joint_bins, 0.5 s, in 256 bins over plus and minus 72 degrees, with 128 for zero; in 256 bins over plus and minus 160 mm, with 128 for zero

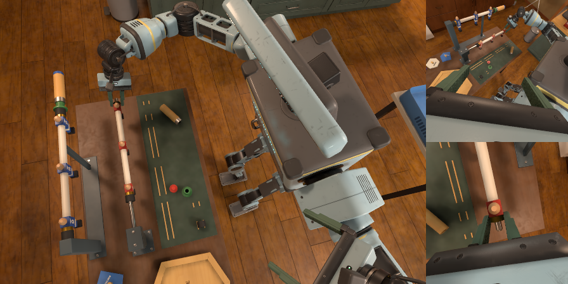R joints 84 58 -62 87 -91 75 -64, 563 -346 137, 20 33 -92, 98 -6 19, 28. L joints 55 101 27 120 -31 84 -2, 253 291 557, 37 -65 -66, -83 -55 8, 110. Torso joints 456. Base. Camera 445 239 1075, -19 -32 -93, -95 31 9

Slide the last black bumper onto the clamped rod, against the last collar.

128 128 128 128 128 128 128 96 128 128 128 128 128 128 128 255 128 128 128 128
